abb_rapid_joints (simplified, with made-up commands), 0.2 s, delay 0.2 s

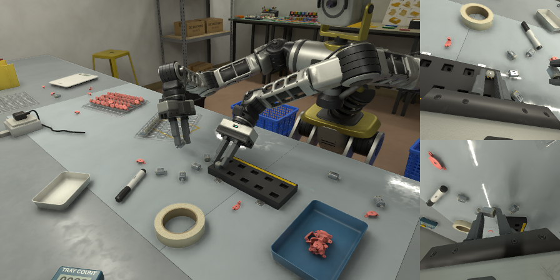R joints 58 41 -37 83 -102 91 114, 553 -230 70, 23 43 -87, -97 0 -26, 28. L joints 106 -11 -121 85 56 -68 -67, 526 -101 39, 77 0 -64, 0 -100 0, 20. Torso joints 241. Base. Camera 1046 352 486, -64 -60 -48, -68 73 -2
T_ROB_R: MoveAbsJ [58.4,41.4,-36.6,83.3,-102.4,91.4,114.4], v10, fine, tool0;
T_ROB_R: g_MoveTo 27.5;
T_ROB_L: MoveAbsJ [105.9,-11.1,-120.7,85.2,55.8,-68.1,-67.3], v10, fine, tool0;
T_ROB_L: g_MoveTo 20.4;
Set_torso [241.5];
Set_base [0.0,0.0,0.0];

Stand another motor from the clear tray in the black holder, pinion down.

T_ROB_R: g_MoveTo 0.3;
T_ROB_L: MoveAbsJ [106.1,-11.0,-120.5,85.3,56.1,-68.2,-67.6], v10, fine, tool0;
T_ROB_L: g_MoveTo 29.2;
Set_base [-0.1,0.0,0.0];
